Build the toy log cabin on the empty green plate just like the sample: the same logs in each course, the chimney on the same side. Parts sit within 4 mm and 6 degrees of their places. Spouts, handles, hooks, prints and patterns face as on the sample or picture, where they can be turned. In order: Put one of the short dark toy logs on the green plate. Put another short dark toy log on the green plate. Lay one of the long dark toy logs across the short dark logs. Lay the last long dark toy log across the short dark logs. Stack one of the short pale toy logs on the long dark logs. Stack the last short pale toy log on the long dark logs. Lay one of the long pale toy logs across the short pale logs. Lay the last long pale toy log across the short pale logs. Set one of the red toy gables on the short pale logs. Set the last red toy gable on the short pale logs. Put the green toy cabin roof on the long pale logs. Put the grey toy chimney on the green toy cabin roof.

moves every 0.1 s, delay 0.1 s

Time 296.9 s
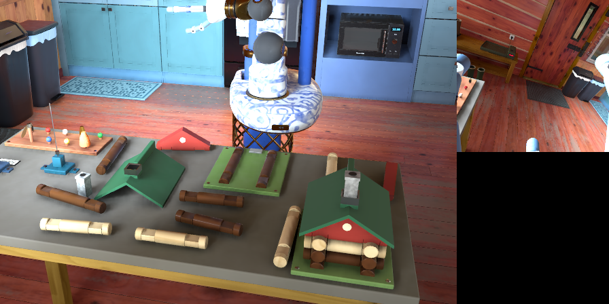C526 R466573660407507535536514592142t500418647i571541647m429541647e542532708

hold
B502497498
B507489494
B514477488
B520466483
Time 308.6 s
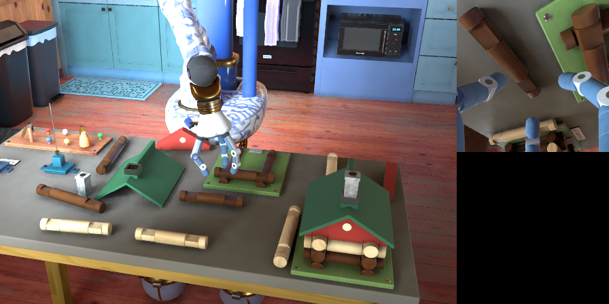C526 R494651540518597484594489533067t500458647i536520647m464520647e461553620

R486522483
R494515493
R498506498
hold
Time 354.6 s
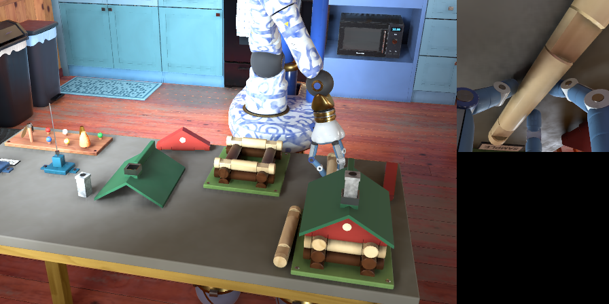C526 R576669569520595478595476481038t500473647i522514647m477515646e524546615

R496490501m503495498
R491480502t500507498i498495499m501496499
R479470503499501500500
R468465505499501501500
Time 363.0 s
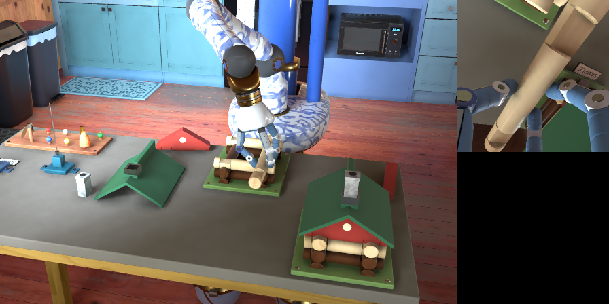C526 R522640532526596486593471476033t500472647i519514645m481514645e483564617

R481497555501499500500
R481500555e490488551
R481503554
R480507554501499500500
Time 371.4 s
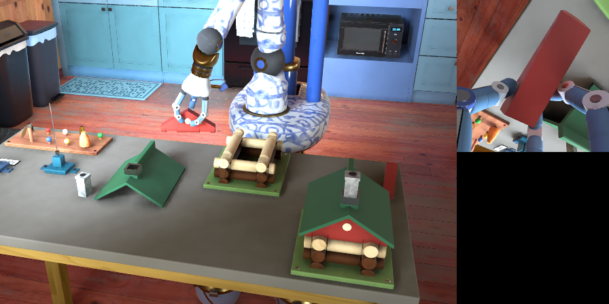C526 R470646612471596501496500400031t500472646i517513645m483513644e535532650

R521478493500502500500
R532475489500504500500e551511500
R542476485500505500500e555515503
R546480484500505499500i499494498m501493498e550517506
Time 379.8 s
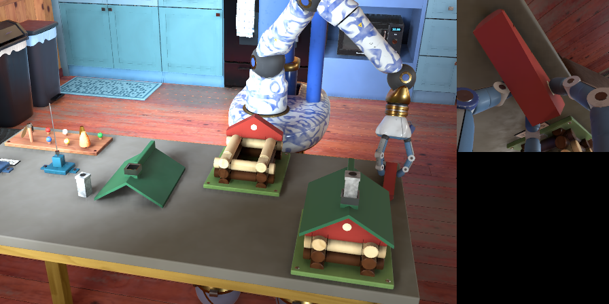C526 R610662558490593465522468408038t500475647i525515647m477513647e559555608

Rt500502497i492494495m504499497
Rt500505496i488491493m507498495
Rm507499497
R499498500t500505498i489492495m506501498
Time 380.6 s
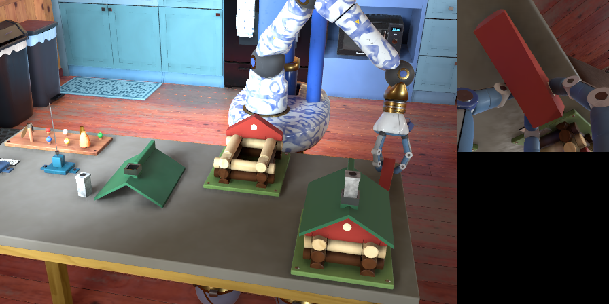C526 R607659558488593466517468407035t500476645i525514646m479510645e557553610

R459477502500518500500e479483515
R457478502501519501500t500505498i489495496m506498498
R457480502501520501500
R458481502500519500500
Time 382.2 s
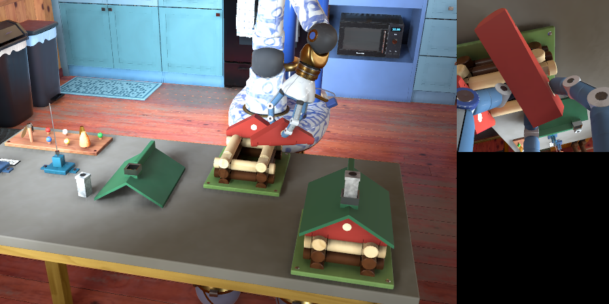C526 R535632562466594495425469442034t500477645i525514646m480509645e535536633

R457499501500519501500
R459504502500518501500
R467514501500514500500
R476520501500511500500
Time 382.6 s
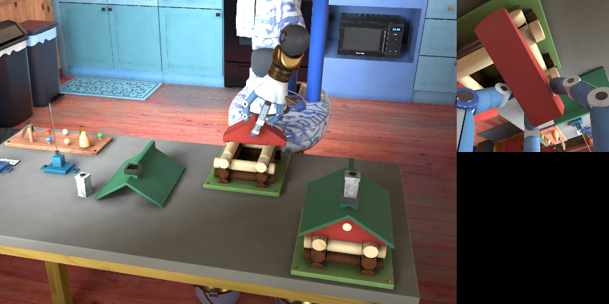C526 R517633562465594504412469464033t500477645i525514646m480510645e531536632

R488515501
hold
R500500501
hold
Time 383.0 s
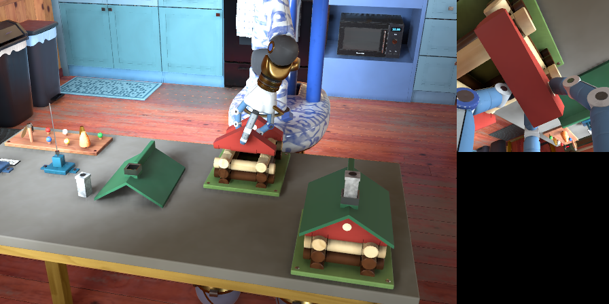C526 R513638562466594507410469470033t500477645i525514646m480510645e529538628

R500500500m507502498
R500503500498499500500
R500506501497498500500
R500508502498498499500i489494496m505498498
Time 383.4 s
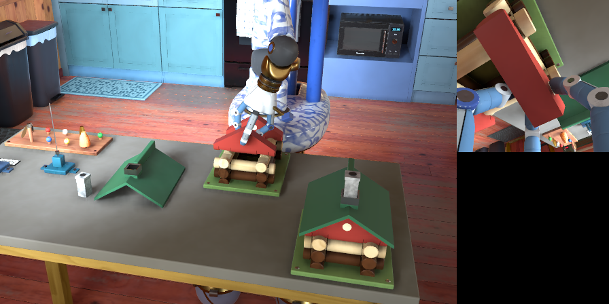C526 R513638562466594506410469469034t500477645i526514646m481510645e529538628

R500509501
R500510500
R500510500t500503499i492495497m504500499e496503495
R500508500t500501499i497498499m502500499e496502496
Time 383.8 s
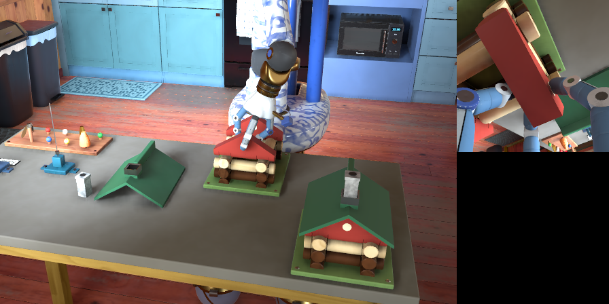C526 R513643563466594503410469468033t500477645i525514646m480509644e529538628

R500505500t500499500i501500500m500501500e498501498
R500502500t500499500i501501500m499501500
Rt500498500i501501500m498502500
Rt500497500i502501500m497502500
Rt500492501i505503500m493505501
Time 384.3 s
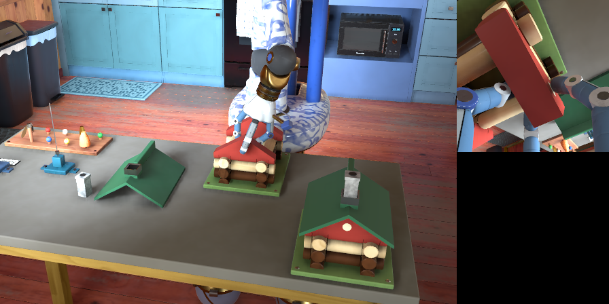C526 R513645563466594503410469468037t500475645i527515647m479510644e528539626

Rt500488501i507504500m490507502
Ri504503500m492507502
Rm494505501
R500496500
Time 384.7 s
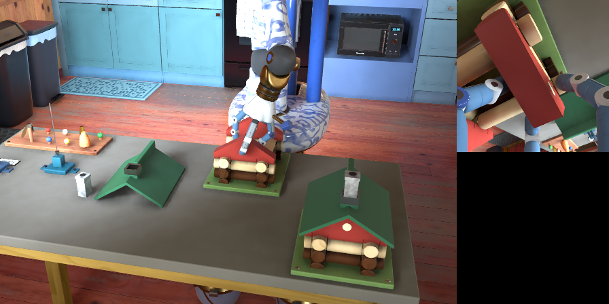C526 R513645563467594503410469468056t500464646i533519647m470516646e528539626

R500484500
R498471500499500500500
R493459500498501500500
R484455500497503499500t500503500i496498500m503498500
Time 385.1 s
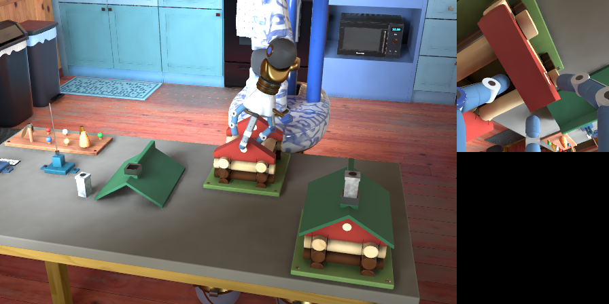C526 R512639563467594503410469469060t500462646i533519647m467519646e528537630

R470462500494505497500t500502500i497498499
R457473501491507496500t500500501i499499500m501500500
R449487501489509495500t500500501i499499500m501500500
R446498501489509494500t500504499i495497499m505497499
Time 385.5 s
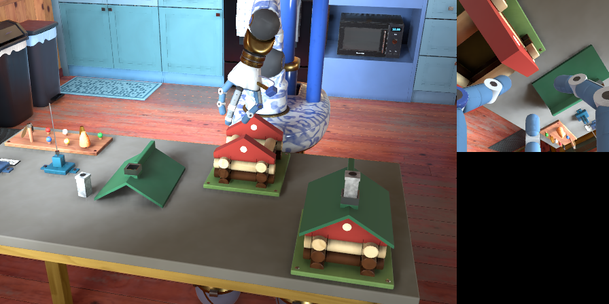C526 R501623563470595497407470477055t500464646i530518646m470517646e528534640

R445507500489509494500t500503500i498499500m501499500
R445511501489509494500t500504499i496498499m504498499
R447515501489509493500t500500501i501501501m499501501
R448518501489509493500t500499500
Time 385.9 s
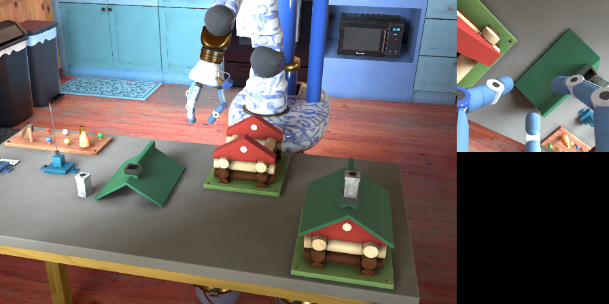C526 R478625563478596485403477494049t500467646i528516646m472516646e523534641

R449520500490509493500
R450522500490508493500
R451525500490508493500
R454526500491508493500e460516494
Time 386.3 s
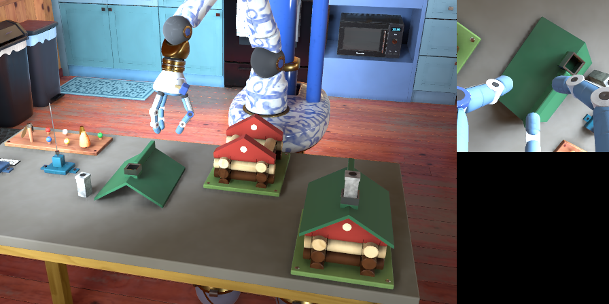C526 R456633562486595474401488509051t500466646i528517647m471517647e511538636

R462526500493507494500
R473522500494504496500
R488513499
hold
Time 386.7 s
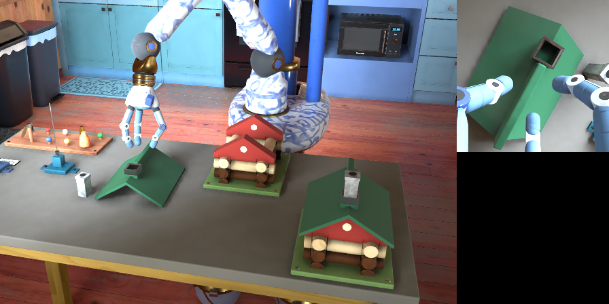C526 R440643562491593465402498519051t500466646i528517647m471517647e496545633

R501500500
R500500500500501500500
hold
R501499500500500500500
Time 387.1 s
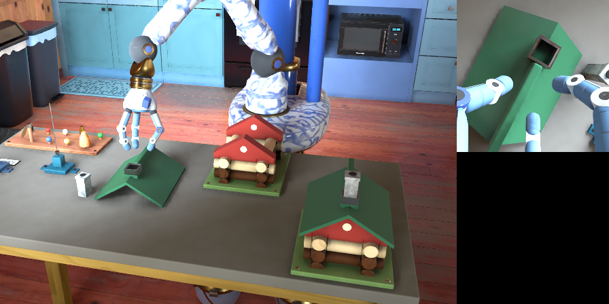C526 R439644562491593464402498519051t500466646i528517647m471517647e495545633

R501502500t500503501i496497500m504498500
R501509500t500504501i495497500m505497500
R500515500t500505500
R501517500t500504499i496498499m504497499
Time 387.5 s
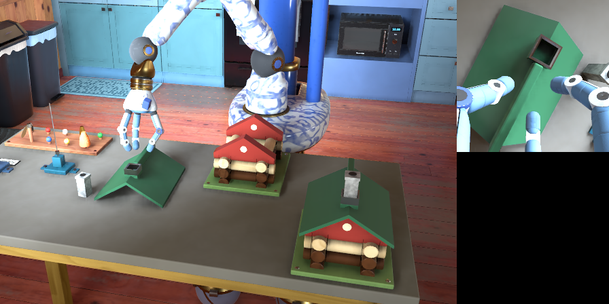C526 R439646562491593464402498520045t500468647i526515647m474515647e495546633

R501516500i499499500m501499500
R501512500t500506500i495497500m505497500
R500509500t500511500i491495500m509495500
R500506500t500511500i489494500m511494500
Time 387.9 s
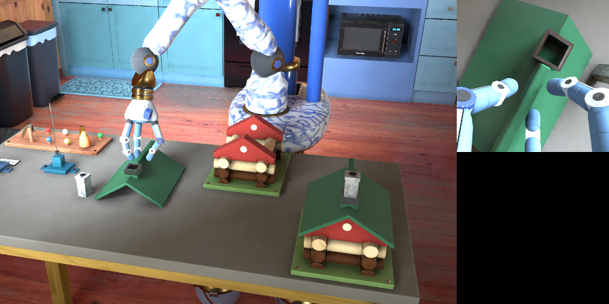C526 R439652562491593464402498519036t500473646i522513647m477513647e493548632

Rt500512500i490494500m510494500
R500501500t500503498i495497497m505497497
Rt500508495i491493493m509493493
Rt500513492i486489489m514489489
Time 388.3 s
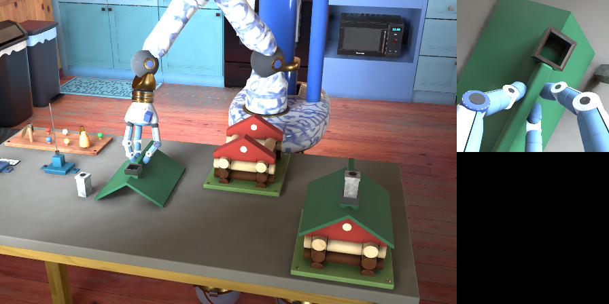C526 R440654562491593464402498519017t500483648i513509648m487509647e492548631

Ri489491492m511491492
Rt500515493i492490495m508491495
Ri495490496m505491496
Rm505490496
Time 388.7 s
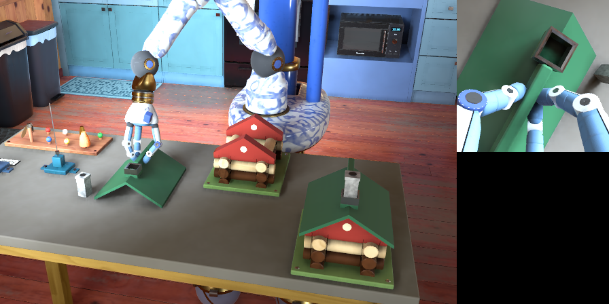C526 R439654562491593464402498519009t500483646i507508644m493507643e492549631

hold
Rt500514493i496488495m504489495
hold
R500497500
R500487500t500515493i497488496m503489496
R502474501
R506461502
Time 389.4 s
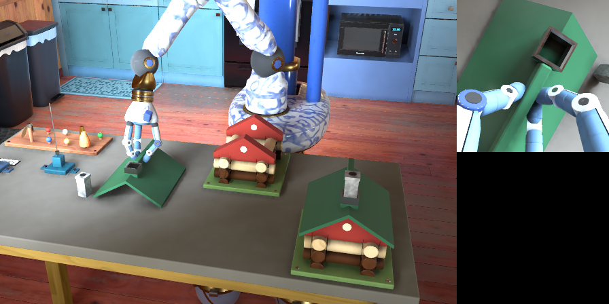C526 R439652562491593464402498519009t500482646i507506644m492506643e493548632

R511452503501500499500t500516492i498489496m502490497
R519449504
R526452506i499488496m501489497
R534456508
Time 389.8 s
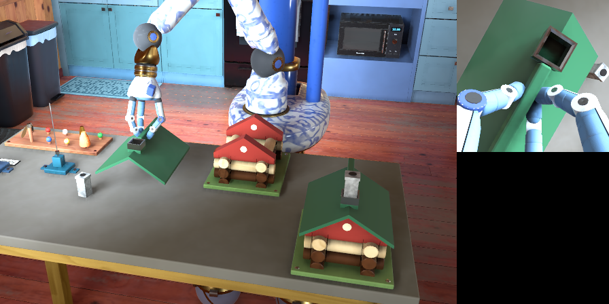C526 R444633563492593465402499520009t500482647i507506644m492506644e502541637

R540461509500501500500
R546468510
R550475512t500517491i500489497m500489497
R553481513
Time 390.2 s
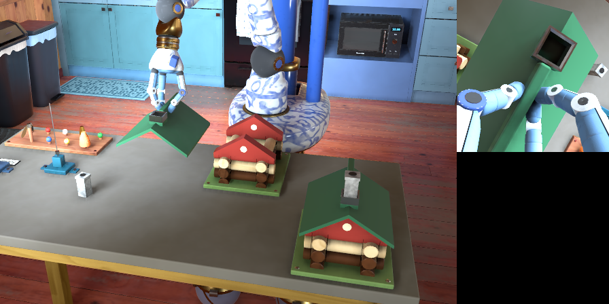C526 R460617567491593464402498521009t500481647i508506644m492506644e518534646

R554486513
R556492513501501499500
R556498513
R555505514
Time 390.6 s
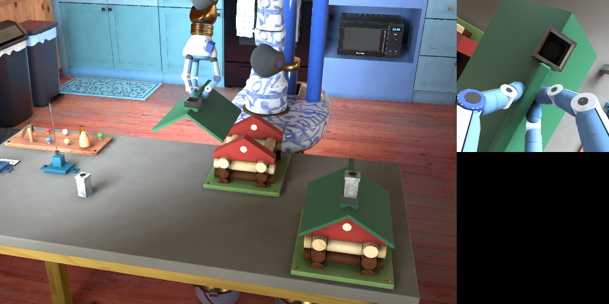C526 R483611572491593464402498521010t500481647i508506644m492505644e534531659

R554511514e530504524
R552519513
R545526511501501499500
R532531508
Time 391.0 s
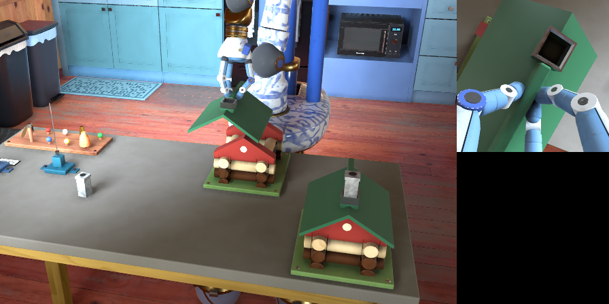C526 R505615578491593464402498522010t500481647i508506644m492505644e546533669

R518529506
R508517503
hold
hold
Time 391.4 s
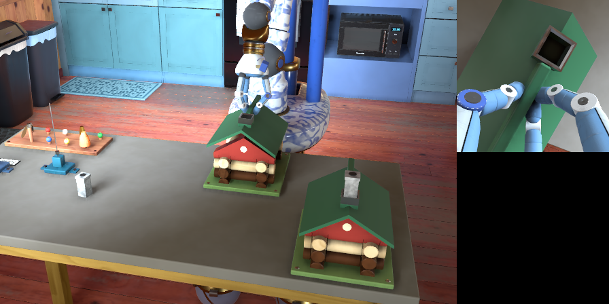C526 R515626581491593465403499522010t500481647i508506644m492505644e548533671

hold
R498502500499498498500
R498505500498497497500
R498507500498497497500
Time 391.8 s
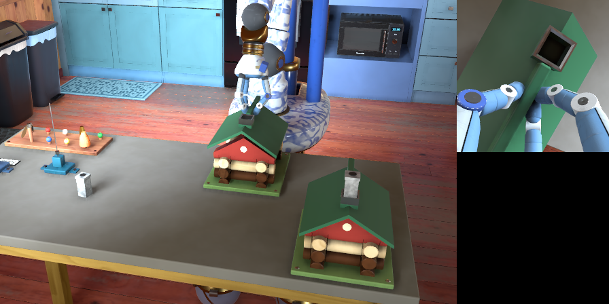C526 R515627581493593464402501521010t500481647i508506644m492505644e547533670

R500508500
R500508500
R500508500
R500506500
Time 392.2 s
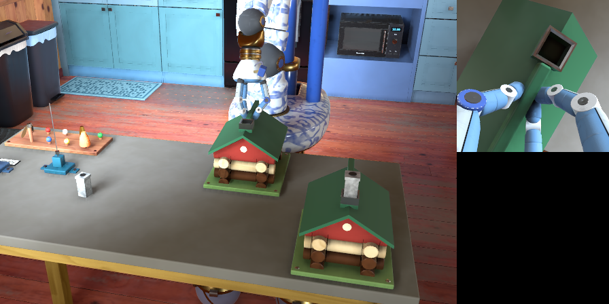C526 R514630580496593463402503519010t500481647i508506644m492505644e545532669

R500504500
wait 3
R500500500t500509496i499496499m501496499
Rt500499500i499500500m501500500
Ri501500500m499500500
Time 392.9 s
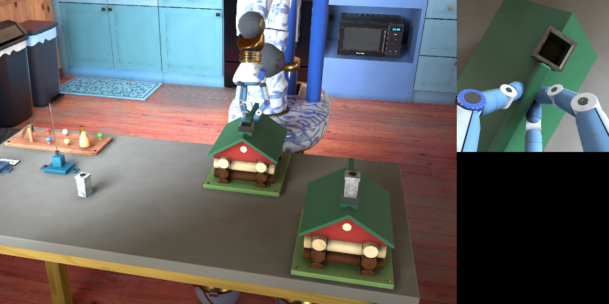C526 R514632580496593463402503519011t500480647i508506644m492506644e544532668

Rt500499500i502500500m498500500
Rt500499500i503501500m497501500
Rt500498500i504501500m496501500
Rt500491499i513506501m487506501
Ri514506502m487506502
Rt500496500m489506502
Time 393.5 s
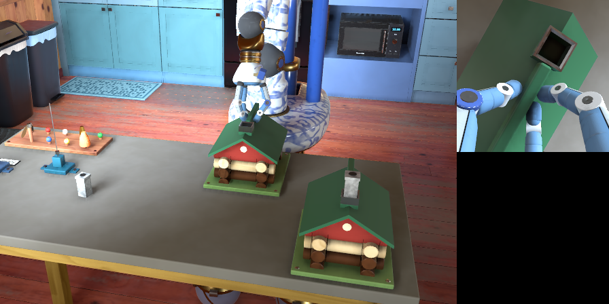C526 R514632580496593463402503519021t500476647i513509644m487508644e544532668

hold
R499493500
R498482499i502501501
R488475496500503500500
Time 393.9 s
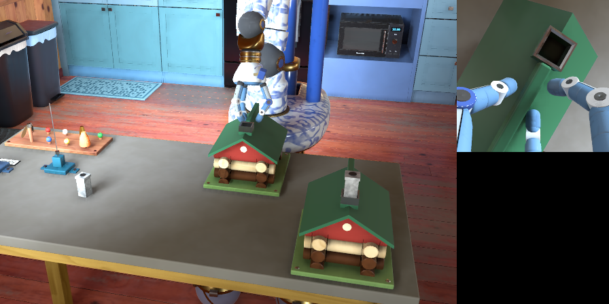C526 R514631580496593463402503519039t500471647i523513646m476514646e544532668

R472475490501506500500
R458483486503508499500t500494500i505503500m495503501
R451493484503509499500t500491500i508505500m492504501
R449500484502510500500i507504500
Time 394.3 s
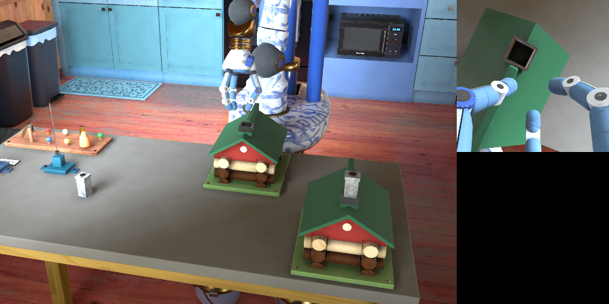C526 R504622577494593465403503526043t500470647i526515647m475515646e542532666

R450504484502511501500
R449507484502511501500
R450510484502510501500
R450512485501510502500
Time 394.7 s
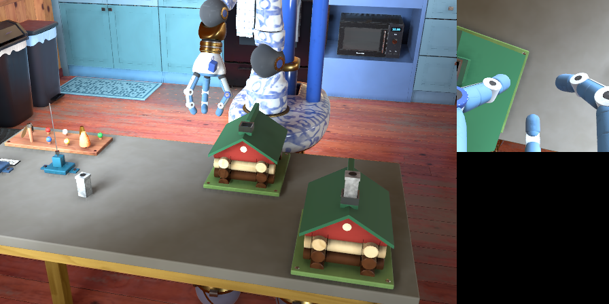C526 R482623570490595470408503540058t500463647i532519647m469518647e529532653

R451512485501510502500
R451513484501510502500
R450514484501510502500
R451515484501510502500
